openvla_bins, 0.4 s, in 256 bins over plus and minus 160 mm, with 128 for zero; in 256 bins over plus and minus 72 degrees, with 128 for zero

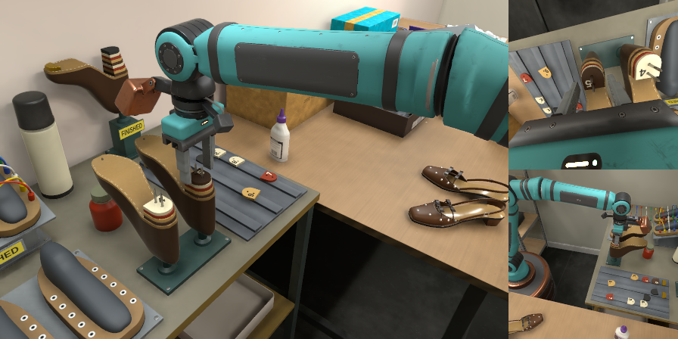R -106 0 750, -3 82 57, -59 45 -67, 51. Base. Camera 622, 3 -82 -57

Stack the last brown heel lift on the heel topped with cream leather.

121 66 105 127 137 134 119 128 128 128
